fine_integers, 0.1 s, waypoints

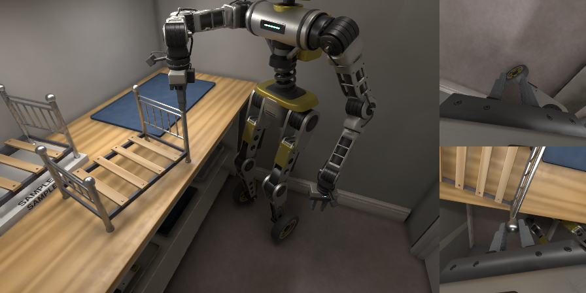R 506 11 1046, 0 0 -100, -60 -80 0, 25. L 49 350 513, 0 0 -100, 71 -71 0, 30. Base. Camera 846 651 1430, -48 -63 -62, -79 61 0
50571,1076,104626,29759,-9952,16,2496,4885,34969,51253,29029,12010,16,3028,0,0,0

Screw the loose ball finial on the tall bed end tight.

50535,1107,104590,26497,-16805,1,1520,4937,34987,51252,29099,11846,-14,3028,-2,1,-7
